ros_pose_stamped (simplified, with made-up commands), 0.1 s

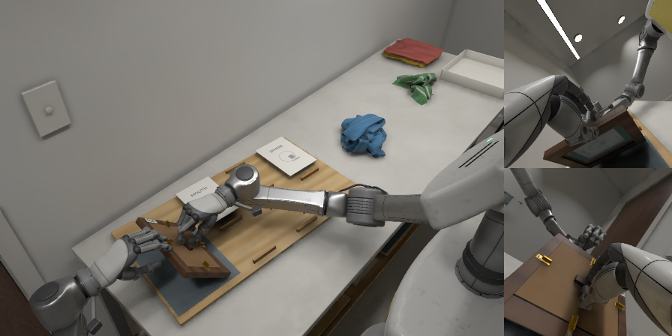R 656 93 837, 6 70 -71, 6 71 70, 1, tips 18 38 122, 19 62 123, 7 49 68, -11 46 60. L 616 184 908, -7 -82 -57, 4 57 -82, 35, tips 14 -25 134, 25 -76 136, 6 -76 135, -11 -76 131. Base. Camera 39 442 1677, 54 -53 -65, -71 -70 -2
right_pose: {position: {x: 0.6555, y: 0.0927, z: 0.8374}, orientation: {x: 0.040, y: 0.925, z: 0.377, w: 0.017}}
right_gripper: {position: 0.0010}
right_thumb: {thumb_x: 0.0176, thumb_y: 0.0384, thumb_z: 0.1224}
right_index: {index_x: 0.0188, index_y: 0.0625, index_z: 0.1232}
right_middle: {middle_x: 0.0069, middle_y: 0.0488, middle_z: 0.0676}
right_ring: {ring_x: -0.0108, ring_y: 0.0464, ring_z: 0.0599}
left_pose: {position: {x: 0.6159, y: 0.1844, z: 0.9083}, orientation: {x: -0.034, y: -0.886, z: 0.461, w: 0.021}}
left_gripper: {position: 0.0350}
left_thumb: {thumb_x: 0.0143, thumb_y: -0.0247, thumb_z: 0.1341}
left_index: {index_x: 0.0247, index_y: -0.0758, index_z: 0.1356}
left_middle: {middle_x: 0.0061, middle_y: -0.0760, middle_z: 0.1353}
left_ring: {ring_x: -0.0108, ring_y: -0.0763, ring_z: 0.1310}
base: {forward: 0.0000, left: 0.0000, turn_left: 0.000}

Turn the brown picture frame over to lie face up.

right_pose: {position: {x: 0.6554, y: 0.0925, z: 0.8383}, orientation: {x: 0.040, y: 0.925, z: 0.378, w: 0.017}}
right_gripper: {position: 0.0000}
right_thumb: {thumb_x: 0.0197, thumb_y: 0.0614, thumb_z: 0.1122}
right_index: {index_x: 0.0236, index_y: 0.0417, index_z: 0.1111}
right_middle: {middle_x: 0.0070, middle_y: 0.0480, middle_z: 0.0682}
right_ring: {ring_x: -0.0108, ring_y: 0.0464, ring_z: 0.0598}
left_pose: {position: {x: 0.6139, y: 0.1710, z: 0.8940}, orientation: {x: -0.034, y: -0.886, z: 0.462, w: 0.016}}
left_gripper: {position: 0.0340}
left_thumb: {thumb_x: 0.0143, thumb_y: -0.0258, thumb_z: 0.1341}
left_index: {index_x: 0.0247, index_y: -0.0755, index_z: 0.1355}
left_middle: {middle_x: 0.0062, middle_y: -0.0759, middle_z: 0.1353}
left_ring: {ring_x: -0.0114, ring_y: -0.0761, ring_z: 0.1310}
base: {forward: 0.0001, left: 0.0000, turn_left: 0.000}
